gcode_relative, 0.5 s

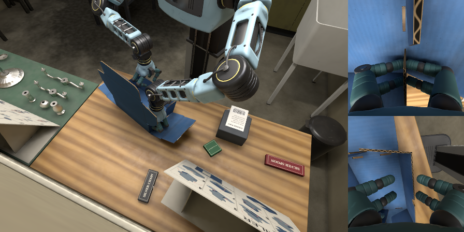R 276 -60 71, 0 0 -100, -100 7 0, 36, tips 19 -26 111, 19 26 111, -19 26 111, -19 -26 111. L 403 121 19, 15 0 -99, -2 100 -1, 0, tips 19 6 108, 19 -8 108, -19 -8 107, -19 7 108. Base. Camera 662 478 776, -40 -37 -84, -69 73 0

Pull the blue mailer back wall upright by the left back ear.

T1 G91 G1 X34.1 Y-23.2 Z6.6 A0.1 B-0.2 C-31.8 S36.6
